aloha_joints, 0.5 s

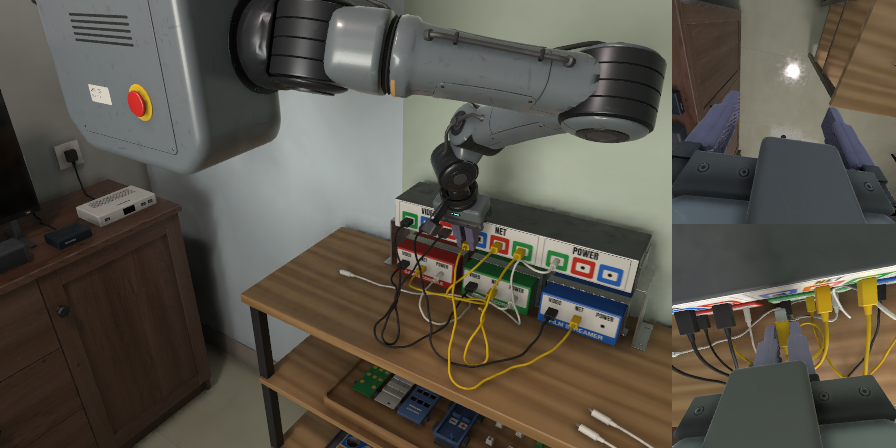R joints 71 68 -103 123 -47 -40 130, 414 -298 171, 41 0 -91, 1 -100 0, 14. L joints 130 72 -128 128 -84 10 142, 360 370 359, 0 0 -100, 0 -100 0, 94. Torso joints 560. Base. Camera -471 -667 704, 69 55 -46, 60 -80 -5
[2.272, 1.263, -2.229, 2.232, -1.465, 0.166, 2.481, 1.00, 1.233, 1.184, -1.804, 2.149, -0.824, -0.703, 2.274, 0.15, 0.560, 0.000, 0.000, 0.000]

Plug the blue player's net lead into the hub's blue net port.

[2.272, 1.264, -2.229, 2.231, -1.465, 0.167, 2.479, 1.00, 1.222, 1.152, -1.799, 2.098, -0.807, -0.693, 2.264, 0.00, 0.560, 0.000, 0.000, 0.000]
